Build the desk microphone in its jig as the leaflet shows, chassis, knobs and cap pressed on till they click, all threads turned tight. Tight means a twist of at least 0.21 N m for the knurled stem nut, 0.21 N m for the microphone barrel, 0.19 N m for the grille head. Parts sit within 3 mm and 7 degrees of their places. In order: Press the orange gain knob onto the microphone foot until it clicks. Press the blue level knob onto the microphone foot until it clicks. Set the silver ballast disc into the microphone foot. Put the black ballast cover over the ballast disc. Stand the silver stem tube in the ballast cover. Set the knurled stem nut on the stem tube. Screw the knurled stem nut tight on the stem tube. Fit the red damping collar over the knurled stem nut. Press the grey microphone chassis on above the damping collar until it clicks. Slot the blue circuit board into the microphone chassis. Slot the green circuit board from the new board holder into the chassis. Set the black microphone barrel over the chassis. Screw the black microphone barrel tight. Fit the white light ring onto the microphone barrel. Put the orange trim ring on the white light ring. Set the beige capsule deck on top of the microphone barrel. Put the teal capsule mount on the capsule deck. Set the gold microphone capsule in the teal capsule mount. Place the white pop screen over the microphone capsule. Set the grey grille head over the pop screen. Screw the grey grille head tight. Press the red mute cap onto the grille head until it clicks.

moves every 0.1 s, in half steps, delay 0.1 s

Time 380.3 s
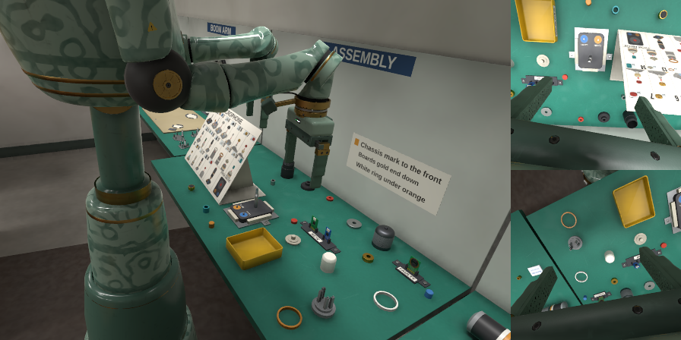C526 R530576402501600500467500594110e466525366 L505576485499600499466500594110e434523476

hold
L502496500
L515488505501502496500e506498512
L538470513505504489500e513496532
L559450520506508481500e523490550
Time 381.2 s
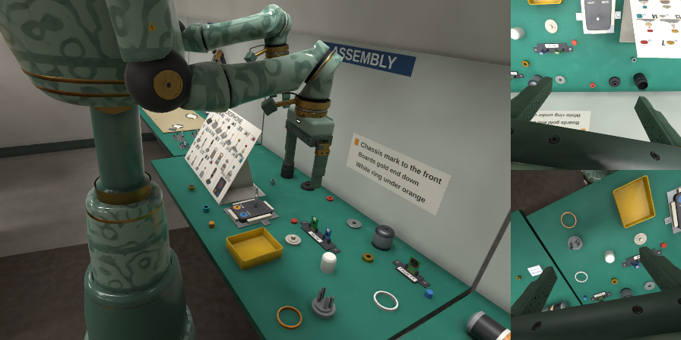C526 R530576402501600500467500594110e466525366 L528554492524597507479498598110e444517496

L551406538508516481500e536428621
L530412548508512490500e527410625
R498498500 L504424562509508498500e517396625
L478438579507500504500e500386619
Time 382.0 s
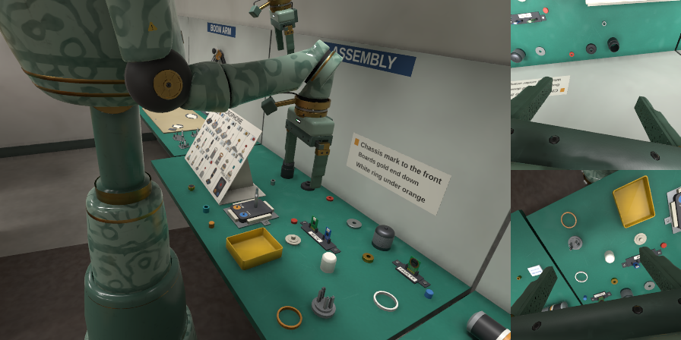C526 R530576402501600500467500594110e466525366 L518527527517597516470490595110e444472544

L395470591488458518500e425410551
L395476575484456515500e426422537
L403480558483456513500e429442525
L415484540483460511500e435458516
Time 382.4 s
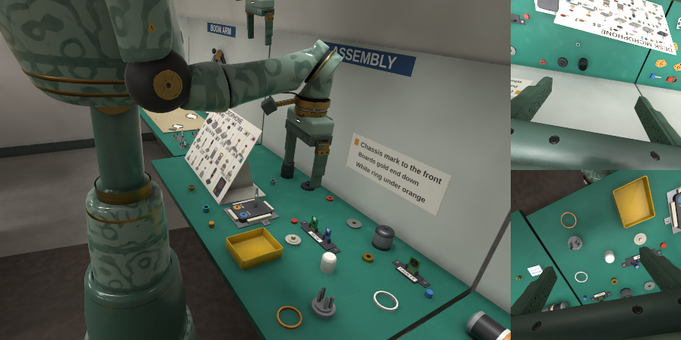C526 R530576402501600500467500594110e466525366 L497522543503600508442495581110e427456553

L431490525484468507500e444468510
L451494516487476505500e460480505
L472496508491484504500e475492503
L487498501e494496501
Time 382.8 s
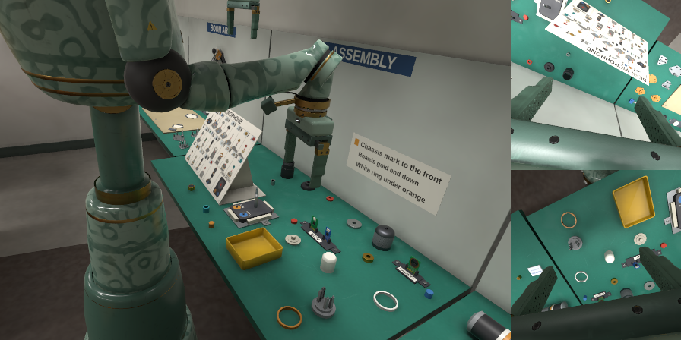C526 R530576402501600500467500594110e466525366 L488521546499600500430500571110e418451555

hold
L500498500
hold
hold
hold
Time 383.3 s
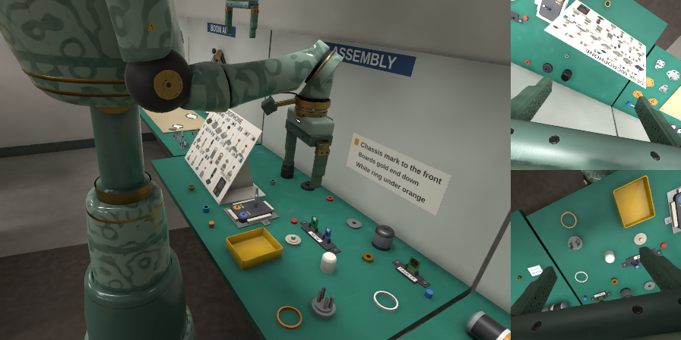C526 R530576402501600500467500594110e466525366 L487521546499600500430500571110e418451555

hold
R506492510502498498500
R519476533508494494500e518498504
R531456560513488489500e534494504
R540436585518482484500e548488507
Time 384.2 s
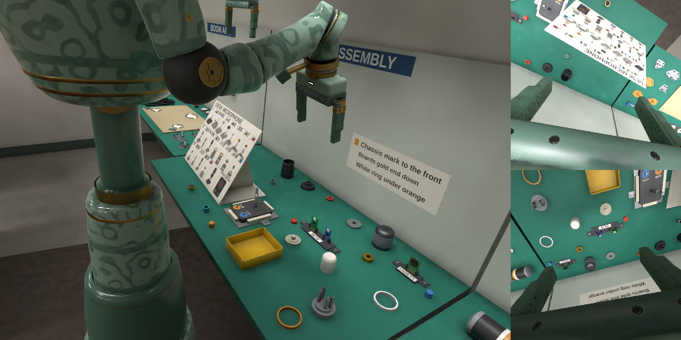C526 R542548435519595525442490581110e486519369 L488521546499600500430499571110e418451555

R475374628523454479500e595446507
R451386608519450482500e595434505
R430404585511448486500e594424501
R418430555502450490500e588414499
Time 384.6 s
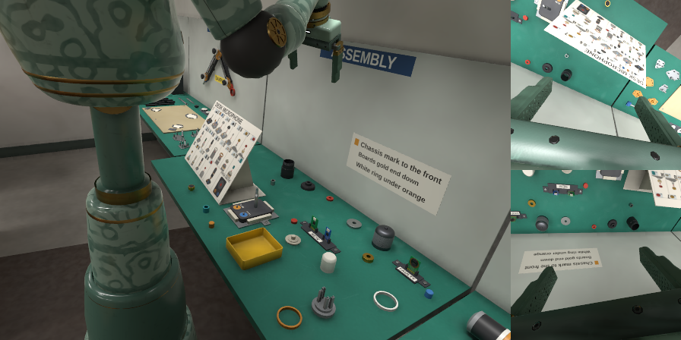C526 R535526457521588543419491557110e506505370 L488521546499600500430499571110e418451555

R417456524493454494500e583406496
R422480493484460498500e574400490
R435500463477468501500e563398485
R450512440472476504500e551400481
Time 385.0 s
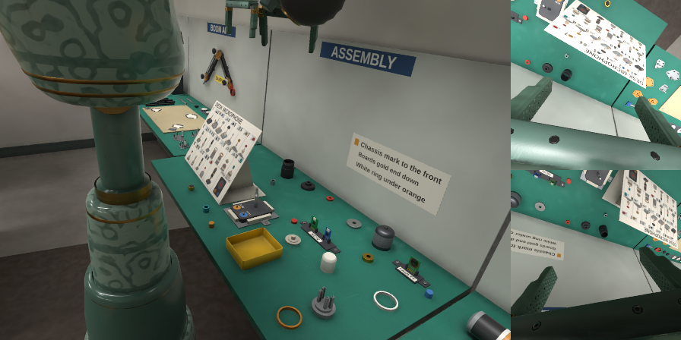C526 R516519459510592538404499527110e522484368 L488521546499600500430499571110e418451555

R466520425468486507500e543400481
R480520416468494507500e533404479
R489518411470498507500e524412477
R495514415472502506500e515426479
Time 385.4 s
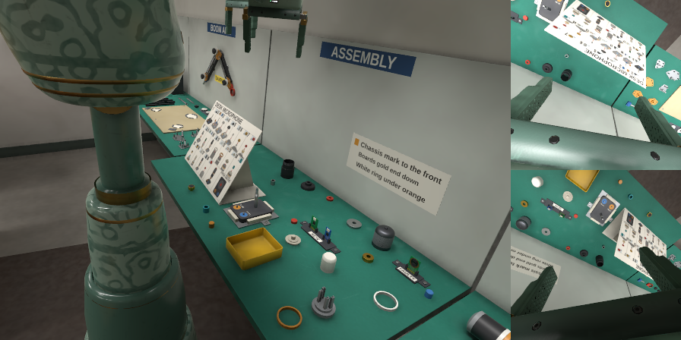C526 R511523442504598517402500521110e530464363 L488521546499600500430500571110e418451555

R499508424474506504500e510438482
R500504436480508506500e505448487
R502502453485508505500e503464488
R500500471491504502500e501476494
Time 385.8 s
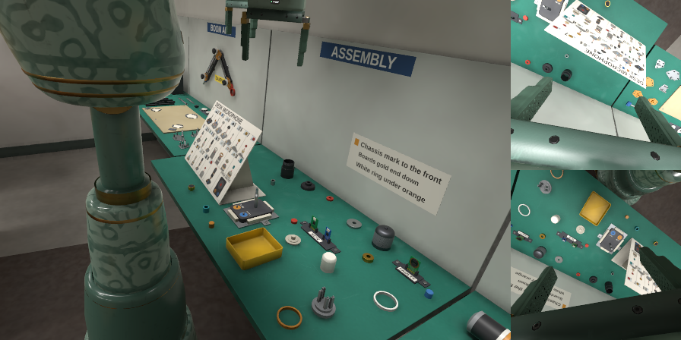C526 R511525429501600504403500525110e531453359 L487521546499600500430500571110e418450555

R499500487496502501500
hold
hold
R500500500
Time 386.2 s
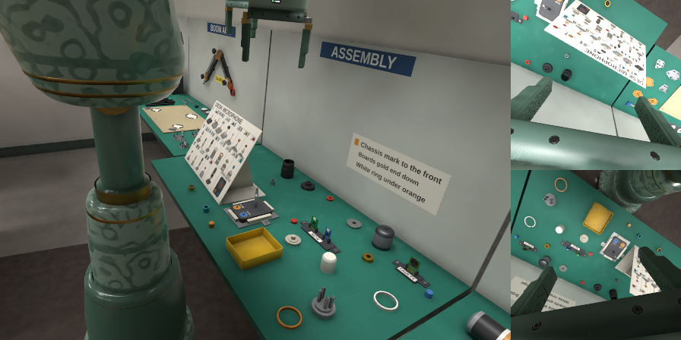C526 R511525427500600501404500527110e531451359 L488521546499600500430499571110e418451555

hold
B500500503
B500498511
B499497521
B499495531
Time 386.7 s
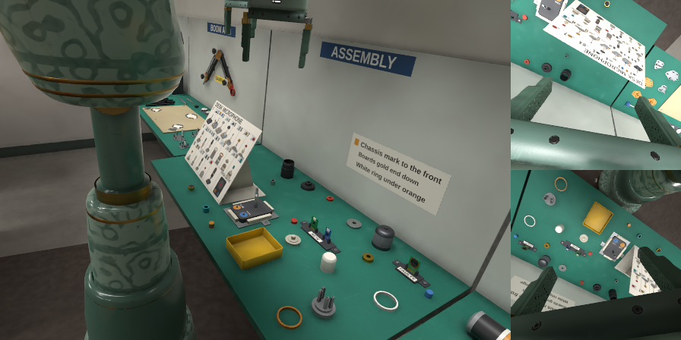C526 R511525428500600501403500525110e533451362 L485521547499600500428499570110e413451554

B499494540
B499493548
B499492556
B499491562
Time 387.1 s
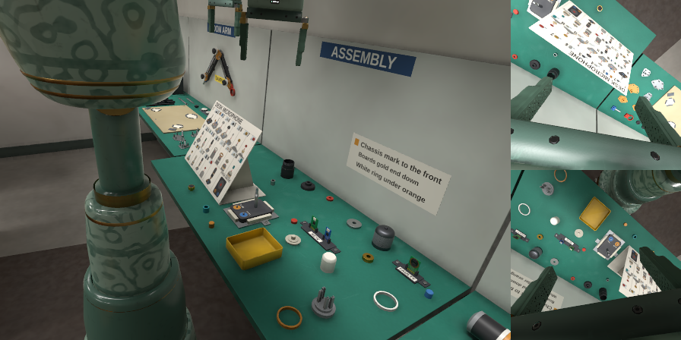C526 R509525436500600501401500512110e541451375 L468521550499600500420499560110e395451547

B499490568
B499489573
B498488577
B498488579
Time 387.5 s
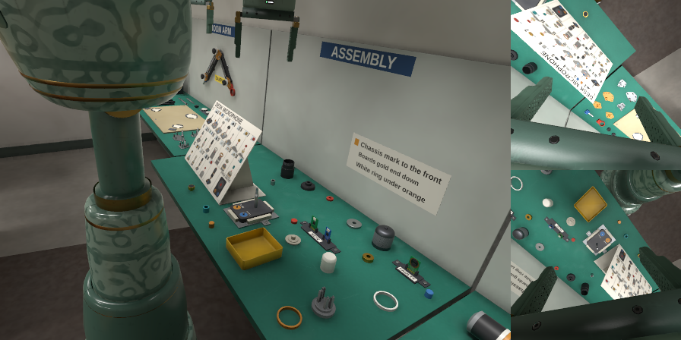C526 R505525449500600501400500490110e549451396 L440521552499600499409500541110e369451532

B499488579
B499488579
B499488577
R501500499 B499489575
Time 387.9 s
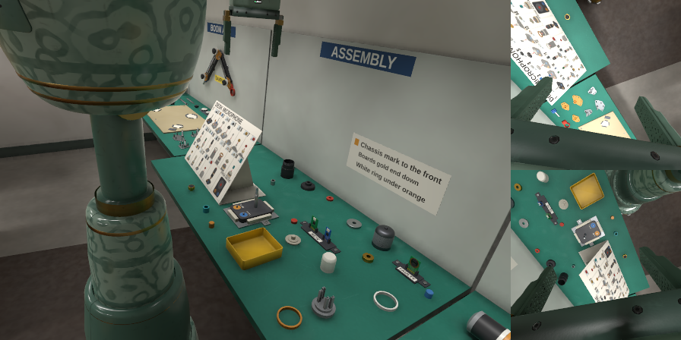C526 R497525461500600501406500466110e552451421 L409521545499600499402500518110e344451510

B499490571
B498490566
B498491559
B499492552
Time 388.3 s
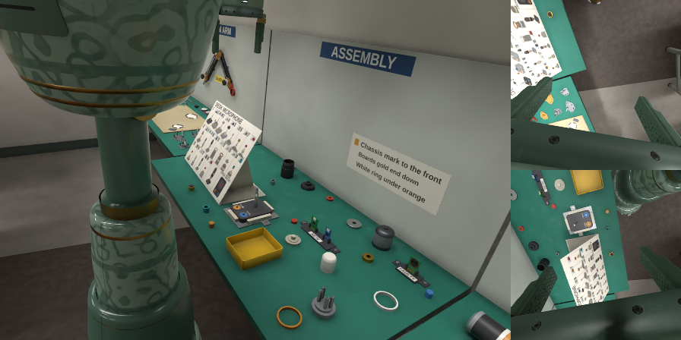C526 R487525470500600501415500447110e550452441 L384521534500600499400500497110e329451486

B499494543
B499495535
B500496526
B500498516
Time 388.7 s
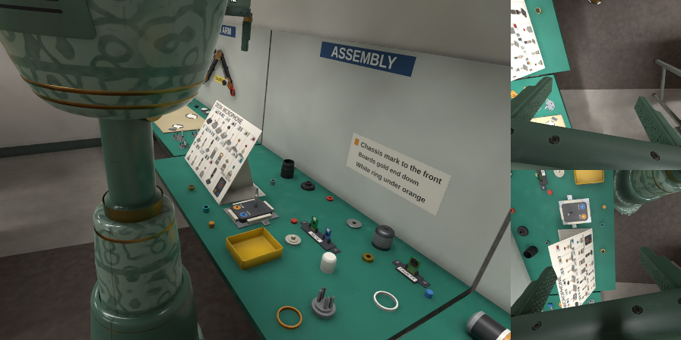C526 R480525475500600501423500436110e547452453 L369521525500600499401500484110e322451473

hold
hold
hold
hold
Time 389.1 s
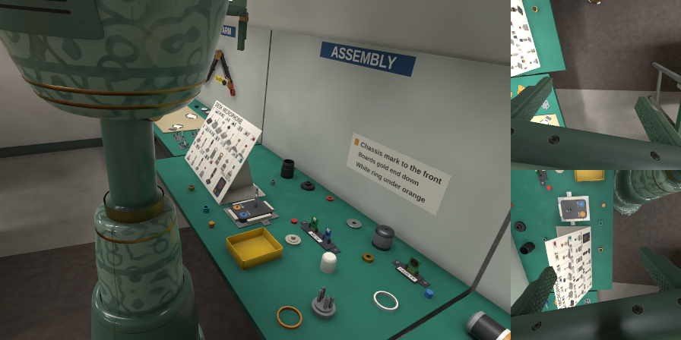C526 R480525475500600501423500436110e547452454 L368521524500600499402499483110e321451471

hold
R499506498e498504501 L500506500e500510500
R499514498e498508501 L499514498e497518499
R500520500e499514503 L499520498e499526498
R500524500e498520501 L500524500e500534500
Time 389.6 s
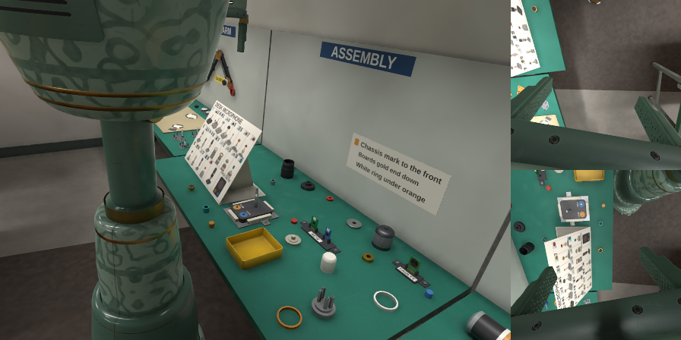C526 R480527475500600501423500436110e547453454 L368523524500600499402499483110e321454471

R500530500e498526501 L502530499e500540500
R500538500e498532501 L502538499e500544500
R499544498e498538501 L499544498e500546500
R499548498e498540501 L499548498e500544500
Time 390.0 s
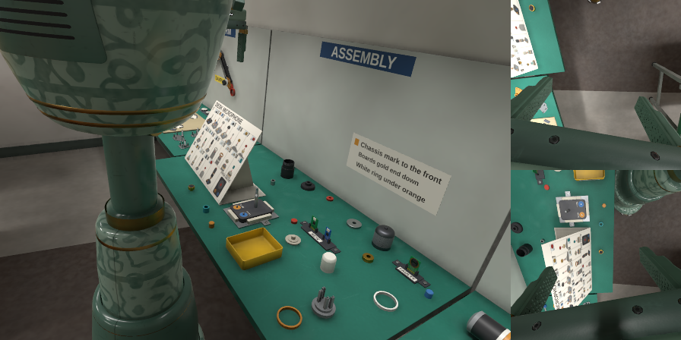C526 R480535476499600501423500436110e546460454 L368531524500600499402499483110e321464471

R502544499e498536501 L500542500e500540500
R502536499e500532500 L500536500e500538500
R499532498e500532500 L500532500e497536499
R499536498e498536501 L501538497e497540499
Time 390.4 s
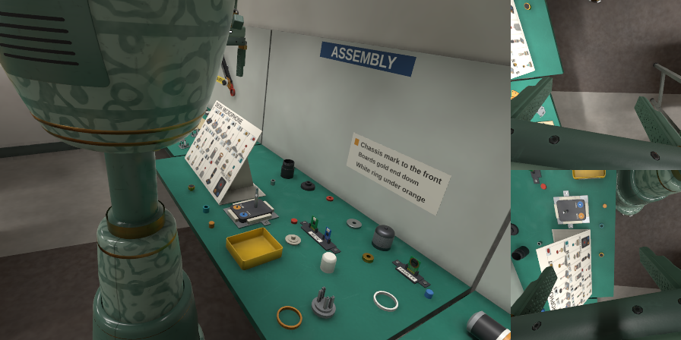C526 R480544476500600501423500436110e546468455 L368540524500600499402499483110e321472471

R499542498e499540503 L501544497e499548498
R500540500e498538501 L500540500e500546500
R500536500e500534500 L500534500e500540500
R502532499e500530500 L500530500e497534499
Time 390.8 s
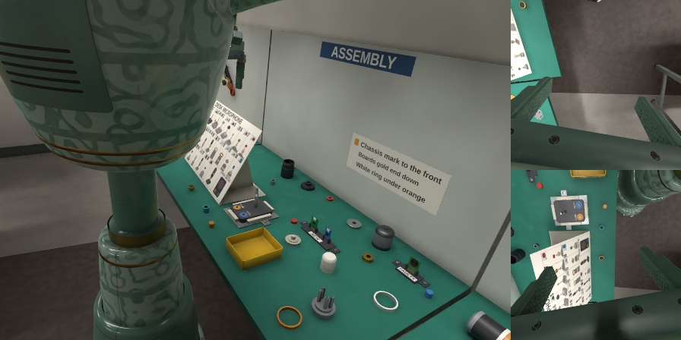C526 R480553476500600501423500436110e546477455 L368549524500600499402499483110e321482471

R501536497e501534502 L499536498e500538500
R499538498e499538503 L499538498e500542500
R500538500e499536503 L500538500e500540500
R500538500e501536502 L500538500e500540500
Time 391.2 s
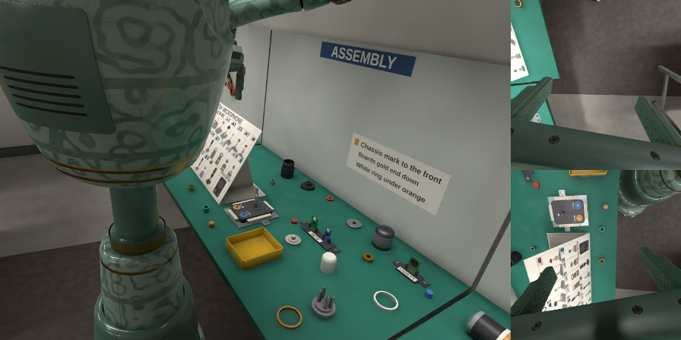C526 R480562475500600501423500436110e546484455 L368558524500600499402499483110e321491471

R500534500e501534502 L500534500e500538500
R499534498e501532502 L499534498e500536500
R499528498e501528502 L501530497e498532501
R500534500e501534502 L502536499e498538501
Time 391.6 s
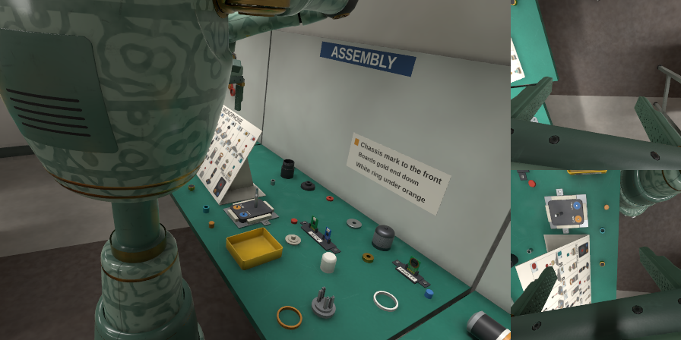C526 R480570475499600501423500436110e546491456 L368566524500600499402499483110e321499471

R500544500e501542502 L500542500e498546501
R500546500e500544504 L500546500e500548500
R502538499e501536504 L500538500e500542500
R502534499e501534504 L501534497e498538501
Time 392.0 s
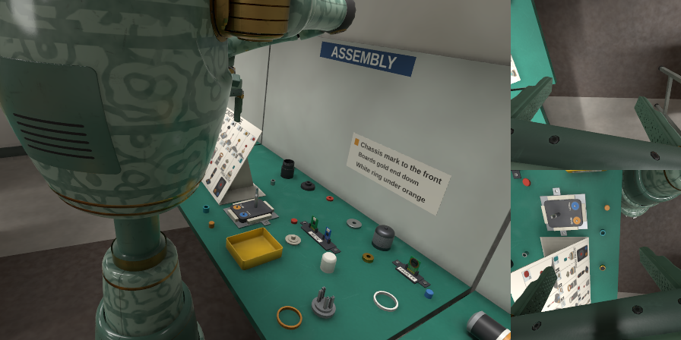C526 R480579476500600501423500436110e546500456 L368575524500600499402499483110e321509471

R501540497e500540504 L501540497e498542501
R499544498e500542504 L500544500e498546501
R500544500e500542504 L500544500e498546501
R500542500e500542504 L500544500e498546501
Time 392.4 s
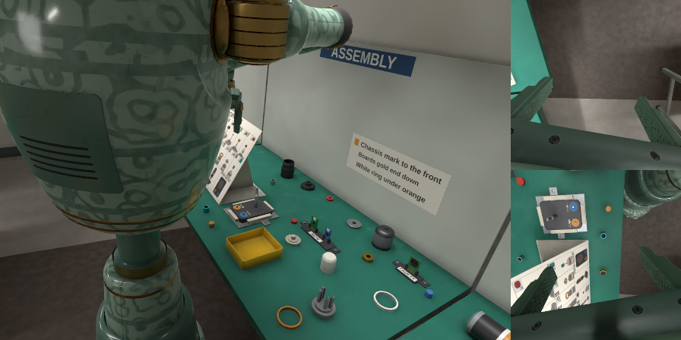C526 R480587475499600501423500436110e546509457 L368583524500600499402499483110e321518471

R500542500e500540506 L500542500e498544501
R500542500e500540506 L499540498e498544501
R500540500e500540506 L499540498e498544501
R500540500e500540506 L500540500e499544503
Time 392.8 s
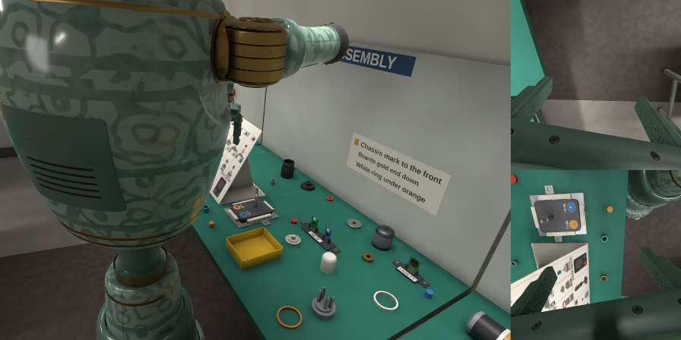C526 R480597476500600501423500436110e546518459 L368593524500600499402499483110e320528472

R499542498e500540506 L500542500e499546503
R499542498e500538506 L499542498e499544503
R500538500e500536506 L499538498e499540503
R499536498e501536508 L500536500e499538503
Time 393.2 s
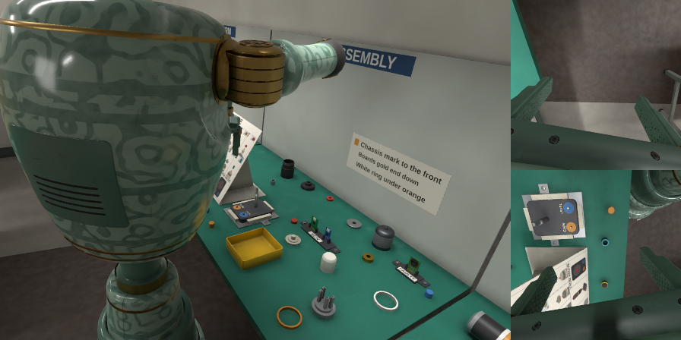C526 R480606476499600501423500436110e546527460 L368602524500600499402499483110e320538472

R501538497e501536508 L502538499e499542503
R502540499e501536508 L502540499e499544503
R500536500e499534509 L499536498e498540501
R499530498e499530509 L499530498e498536501
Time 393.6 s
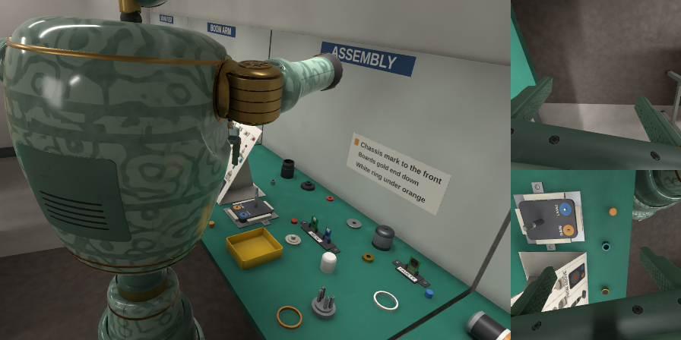C526 R480614476499600501423500436110e546534462 L368611524499600499402499483110e319547472

R499524498e501524508 L500524500e496534501
R500518500e500518506 L500518500e498528501
R500512500e500508504 L500510500e498518501
L499504498
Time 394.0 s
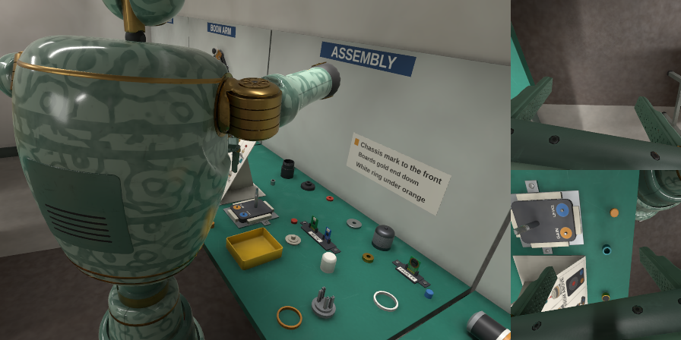C526 R480619476499600501423500436110e546538464 L368615524500600499401499483110e319552472

hold
hold
hold
R497520488500500500460
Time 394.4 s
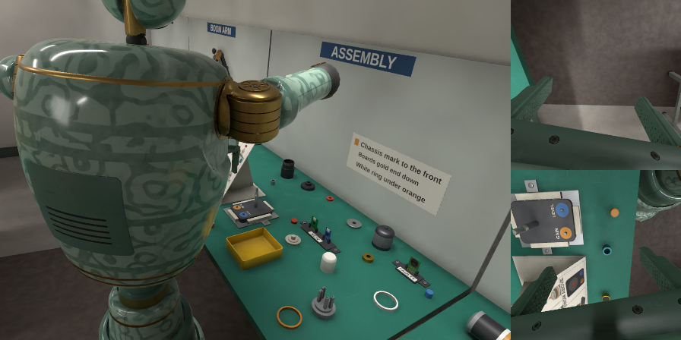C526 R480620475500600501423500436110e546538464 L368616524500600499402499483110e319553472

R497542475500500500460
R494562464500500500460
R493578455500502500461
R492582454
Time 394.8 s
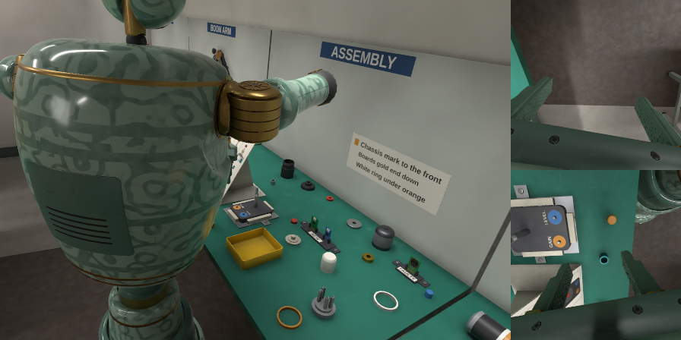C526 R479630470500600501423500436052e544548465 L368616524500600499402499483110e319553472

R490578454
R492562464
R495542476
R499520486
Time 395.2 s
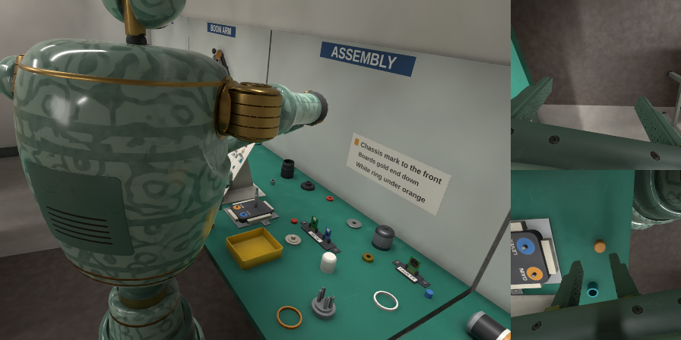C526 R477647461500600501423500436036e542560465 L368616524500600499402499483110e319553472

R500506494
hold
hold
R500518500501500497500
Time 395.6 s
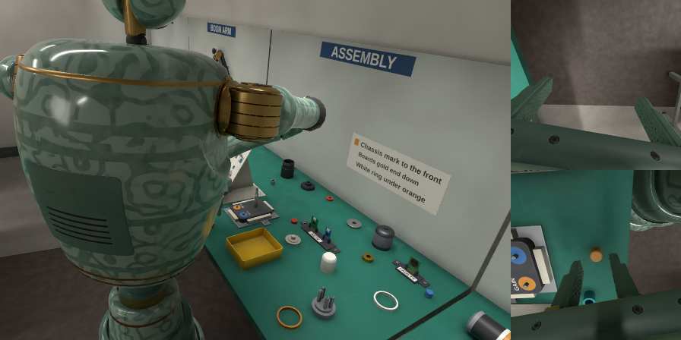C526 R477647460500600501423500436036e541561465 L368616524500600499402499483110e319553472

R500536500
R500540500
R500534500
R500520500
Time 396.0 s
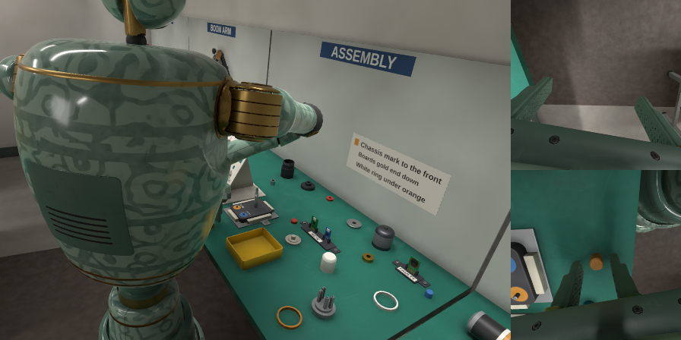C526 R477655460501600501423501436036e540567464 L368616524500600499402499483110e319553472

R500506500500500500472
hold
hold
hold
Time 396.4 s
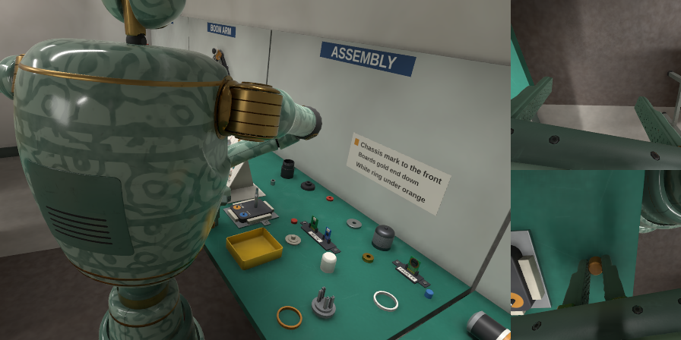C526 R477656460501600501423501436017e540567464 L368616524500600499402499483110e319553472

R499496498
R500480500
R503462503500502500500
R512452514500512500500
R525452529500524500500
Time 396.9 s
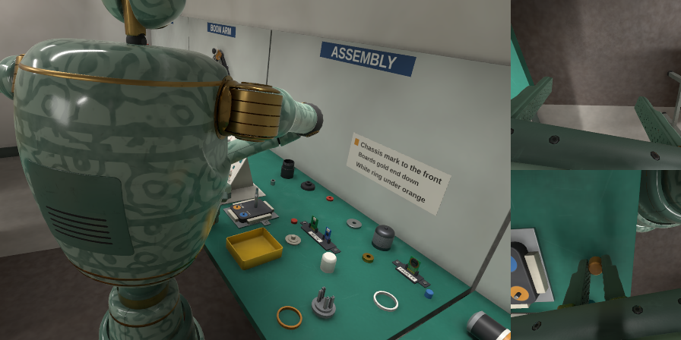C526 R477651461501600501422501438017e542562465 L368616524500600499402499483110e319553472

R543462548500536500500
R556474564500542500500
R559486567500544500500
R553496563500542500500
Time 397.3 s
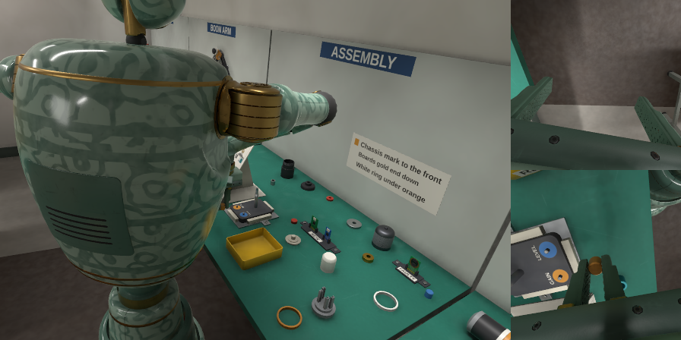C526 R489643474501600501406501466017e551554460 L368616524500600499402499483110e319553472

R541500548500534500500
R528500532502522499500
R515498516502510499500
R504498505
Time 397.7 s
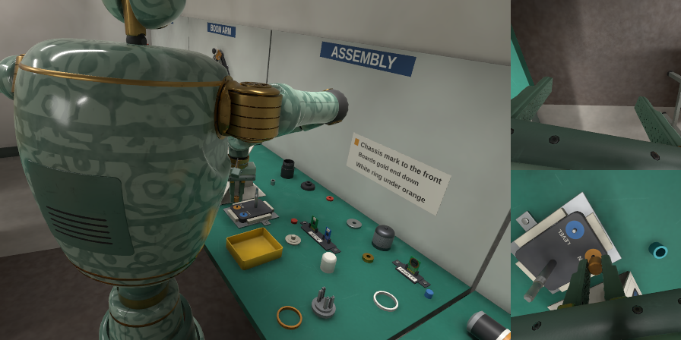C526 R495643481501600501401501483017e554553457 L368616524500600499402499483110e319553472

hold
hold
hold
R499504498
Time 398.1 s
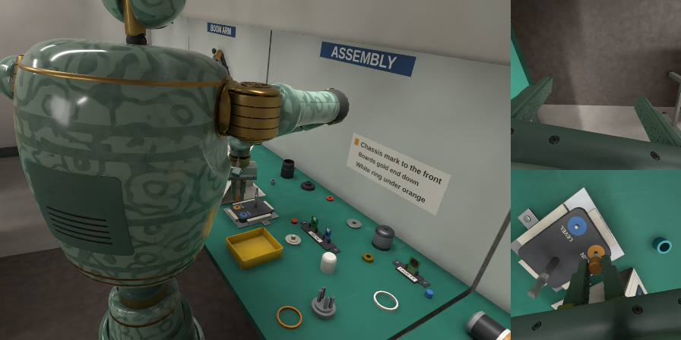C526 R496643482501600501401501483017e554553457 L368616524500600499402499483110e319553472

R499508498
R499510498
R499510498
R501510497
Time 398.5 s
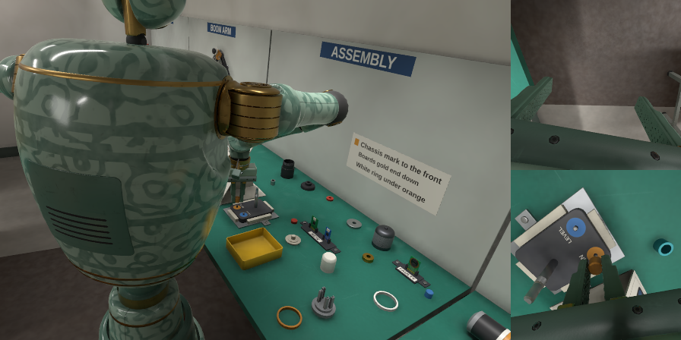C526 R495645482501600501401501483017e553555458 L368616524500600499402499483110e319553472

R502510499
R500512500
R500512500
R500510500
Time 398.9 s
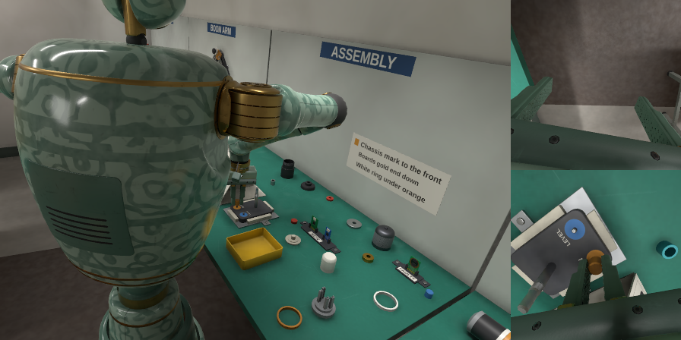C526 R495648482501600501401501483017e553556458 L368616524500600499402499483110e319553472

R499510498
R499510498
R500510500
hold
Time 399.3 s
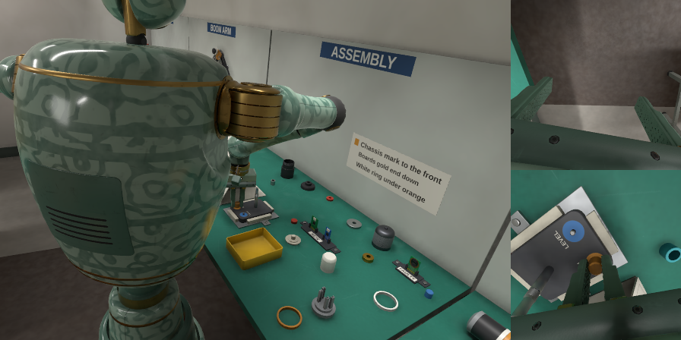C526 R495650482501600501401501483017e552558458 L368616524500600499402499483110e319553472

R500500500
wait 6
R499502498
R499508498
R499512498
R501516497
R499518498
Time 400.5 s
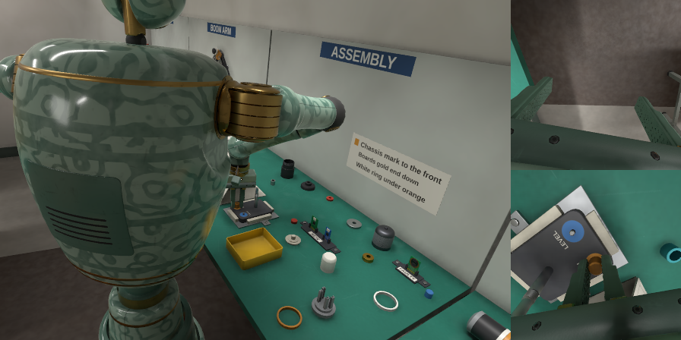C526 R495650482501600501401501483017e552558458 L368616524500600499402499483110e319553472

R499522498
R501500502
R500500500
hold
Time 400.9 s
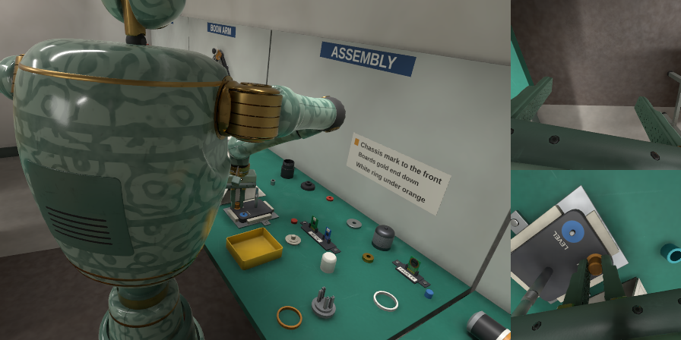C526 R495650482501600501401501483017e552558458 L368616524500600499402499483110e319553472

hold
hold
hold
hold
R499498496e508518488
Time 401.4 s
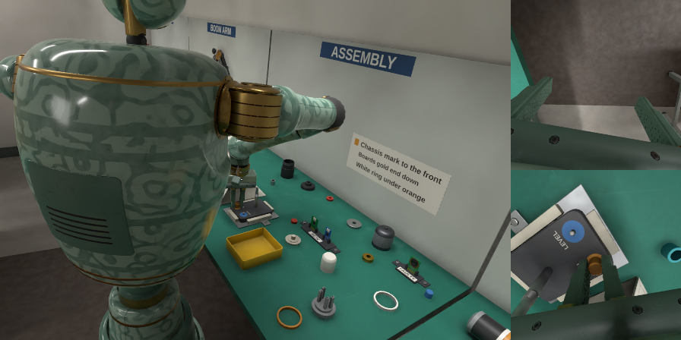C526 R495650482501600501401501483017e552558458 L368616524500600499402499483110e319553472

Re516542474
Re517552467
Re512554465
Re509554464
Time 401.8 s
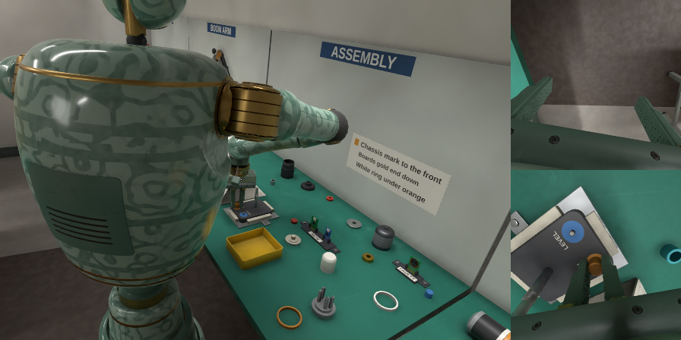C526 R495650482501600501401501483017e555569451 L368616524500600499402499483110e319553472

Re504550468
R500500500
hold
hold
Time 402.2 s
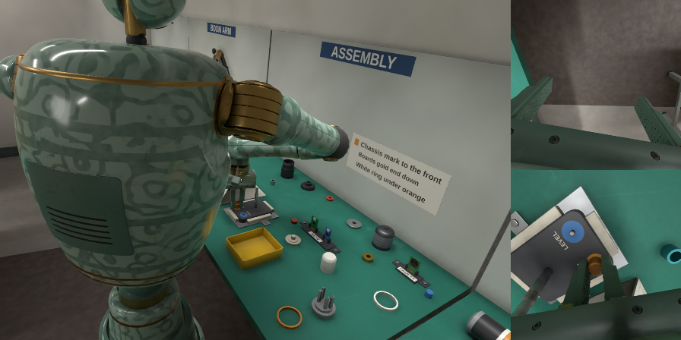C526 R495650482501600501401501483017e556575447 L368616524500600499402499483110e319553472

R501498502500500500519
R501496502
R501476502
R500452500501502502500
R500430500501508502500
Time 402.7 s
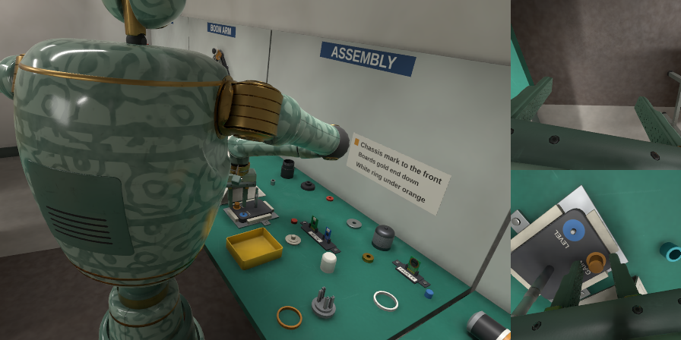C526 R495645482500600501401500484036e557572448 L368616524500600499402499483110e319553472

R502416499500516500500
R506402498502530499500
R515398494503544501500
R545412488503550501500e539440469
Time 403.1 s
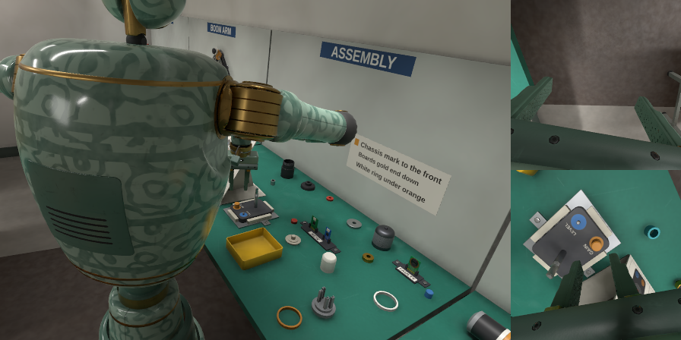C526 R496627482500600503400500501036e561559448 L368616524500600499402499483110e319553472

R578436484502552499500e553454440
R599460478502560499500e559466416
R609478476501568497500
R613488474501566497500
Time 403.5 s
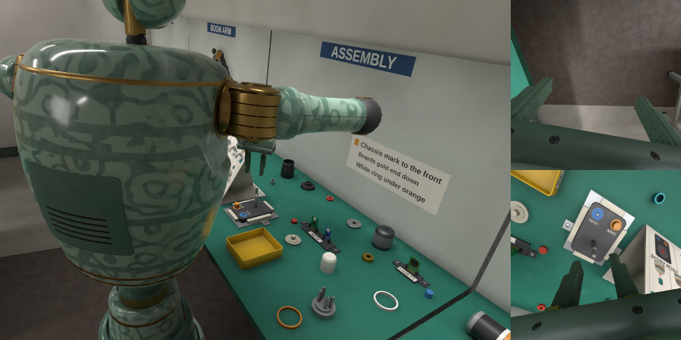C526 R517614477502600505412500548036e573551431 L368616524500600499402499483110e319553472

R614496474501560497500
R614498474500554496500
R616500473502552495500
R615500469503552497500
